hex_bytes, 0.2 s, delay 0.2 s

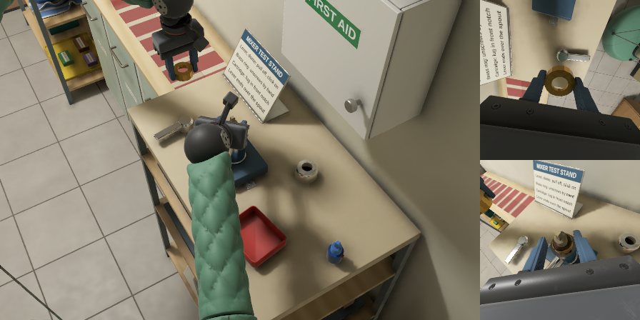R -32 921 819, 21 58 79, 97 0 -25, 47. L -150 885 959, 0 100 0, -87 0 -49, 48. Base. Camera 1090, -1 79 61, 100 1 0

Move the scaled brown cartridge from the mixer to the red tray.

7F87F38148008008009337F88067FD800800800A73800800800
